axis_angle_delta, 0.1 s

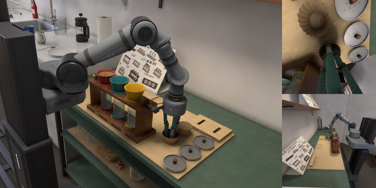R 390 -376 818, 0 0 -100, 35 -94 0, 24. Base. Camera -359 -934 1500, 62 63 -46, 73 -68 5

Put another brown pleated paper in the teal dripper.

position: 0.0 0.0 0.9; gripper: 2.4
base: 0.0 0.0 0.0
